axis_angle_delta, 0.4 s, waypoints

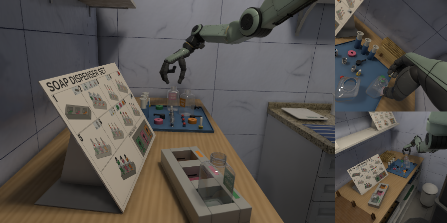R 722 -345 156, 1 1 -100, 86 51 1, 42, tips 20 25 148, 31 87 150, 8 86 150, -14 48 80. Base. Camera 295 766 341, 36 -89 -28, -92 -39 4

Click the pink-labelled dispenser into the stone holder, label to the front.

position: -0.3 0.3 -0.8; gripper: 4.3; thumb: -0.1 0.0 0.0; index: 0.0 0.1 0.0; middle: 0.0 0.1 0.0; ring: 0.0 0.0 0.0
base: 0.0 0.0 0.0
